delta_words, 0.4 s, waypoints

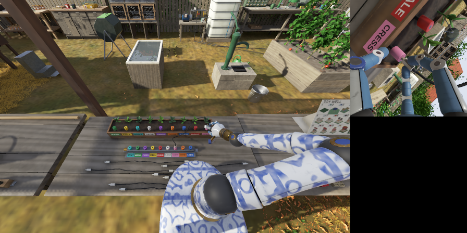R 236 688 470, -32 59 74, -25 -81 53, 34, tips 0 -51 147, 11 0 142, -13 1 143. Base. Head 0 51. Camera 826, 0 78 63, 100 0 0

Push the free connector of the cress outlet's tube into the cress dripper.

R down 2 away 1 tipnear 1 open 3t500508500i505509505m496509504 B500500500 E500500
